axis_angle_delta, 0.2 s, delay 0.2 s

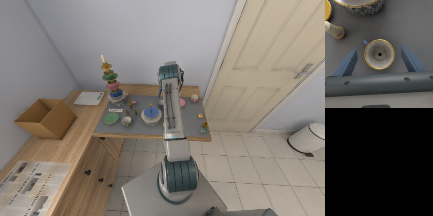R 575 -250 907, -16 47 -87, 95 33 0, 84. Base. Head -31 48. Camera -8 109 1553, 58 -35 -74, -52 -86 0

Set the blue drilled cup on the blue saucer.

position: 0.0 0.0 -1.3; rotation: -0.48 -0.74 -0.48 0.2
head: 0.1 0.0
